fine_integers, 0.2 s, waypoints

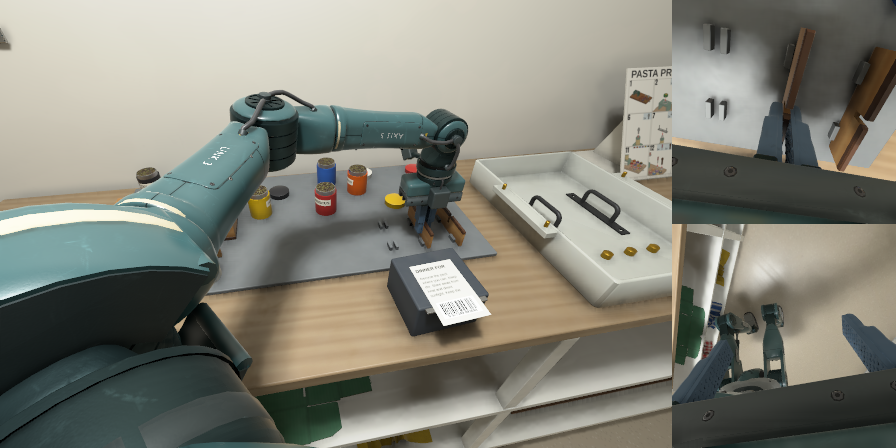R 392 -279 400, 0 0 -100, 0 -100 0, 110. L 577 281 42, 0 -1 -100, 81 -58 1, 5. Base. Head 45 39. Camera 91 60 453, 55 55 -63, 70 -71 0
39168,-27913,40035,31415,-1,-6,11000,57698,28116,4157,27882,14289,3,534,0,0,0,7789,6794

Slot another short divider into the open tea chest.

39134,-27930,40049,31416,-1,0,11000,56923,28900,8157,27863,14292,26,35,-8,-2,0,7784,6795
